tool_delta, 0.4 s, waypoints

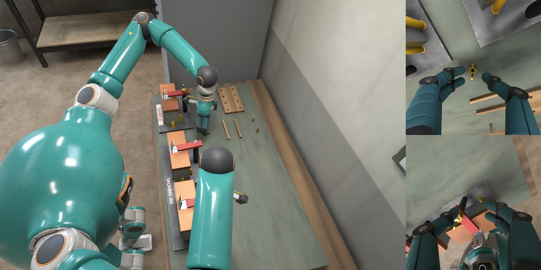R 32 690 287, -1 100 1, -32 1 -95, 47, tips 0 -35 146, 12 29 146, -12 29 147. L 17 793 664, -2 100 -5, 27 6 96, 30, tips 0 24 145, 12 -23 147, -12 -23 147. Base. Camera 854, 1 79 61, 100 -1 0

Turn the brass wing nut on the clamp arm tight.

R473514500500500500494t500506499i500500500m500500500 L500500500500500500501t500500500i500499500m500500500 B500500500
